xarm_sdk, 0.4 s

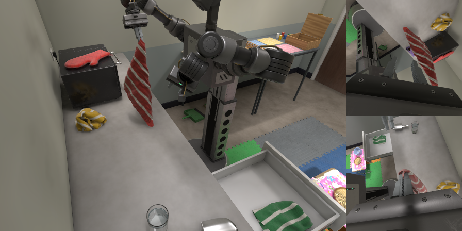R 485 51 1401, 0 60 -80, 100 0 0, 2. L 445 358 1296, -2 -67 -74, 71 -53 46, 40. Camera 766 1016 1739, -33 -70 -63, -90 43 0
right.set_servo_cartesian([484.6, 51.1, 1400.7, -179.9, -37.1, 89.9])
right.set_gripper_position(15)
left.set_servo_cartesian([445.5, 357.7, 1296.4, 148.3, 29.0, 36.9])
left.set_gripper_position(306)

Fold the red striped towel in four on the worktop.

right.set_servo_cartesian([485.5, 41.8, 1424.0, -179.8, -33.1, 89.9])
right.set_gripper_position(6)
left.set_servo_cartesian([450.8, 368.9, 1257.8, 148.6, 42.1, 46.2])
